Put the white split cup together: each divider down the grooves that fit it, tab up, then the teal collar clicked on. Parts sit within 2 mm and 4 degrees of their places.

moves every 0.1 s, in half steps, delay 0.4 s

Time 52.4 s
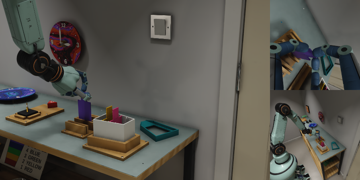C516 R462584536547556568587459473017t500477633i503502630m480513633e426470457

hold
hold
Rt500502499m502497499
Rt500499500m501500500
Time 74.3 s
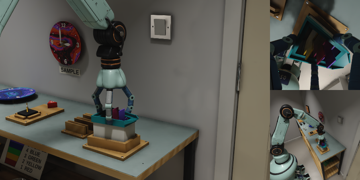C516 R488592500501600499583499444082t500451645i543524646m457524646e444471451

R500504500
R500508500
R500506500
hold
hold
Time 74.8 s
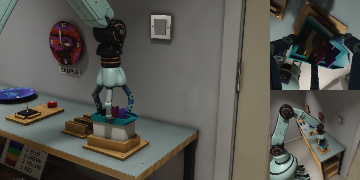C516 R488591500501600499583499444082t500451645i543524646m457524646e444471450

Rt500519497i473485494m527485494
R500498500t500501500i500500501m500500501
R500496500t500498500i502501500m498501500
R500492500t500496500i503501500m497502500
R500474500t500490500i508504499m493504499
R500450500t500478500i518511499m482512499
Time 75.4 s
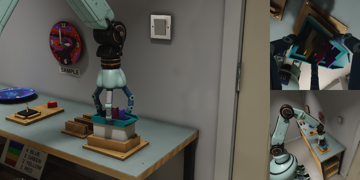C516 R488592500501600499583499444083t500451646i543525646m456524647e445471451

R501424498t500483501i514509500m485509500
R500410497t500491500m491506500
R498424499t500499500
R500452500
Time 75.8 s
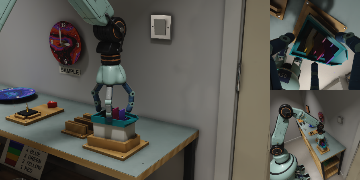C516 R488588500501600499583499444098t500443646i550528646m451527647e444470450

R502480501m501500500
hold
R500500500
hold
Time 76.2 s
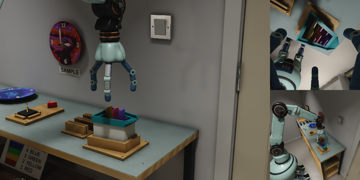C516 R487571500501600499583499444126t500430646i561535646m438535647e438465443

hold
hold
hold
hold
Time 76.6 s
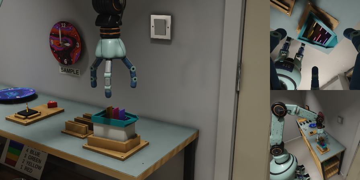C516 R488569500501600499583499444125t500429646i561535646m439535647e438465442

hold
hold
hold
hold
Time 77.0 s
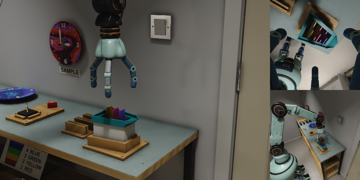C516 R488569500501600499583499444125t500429646i561535646m439535647e438465442

done
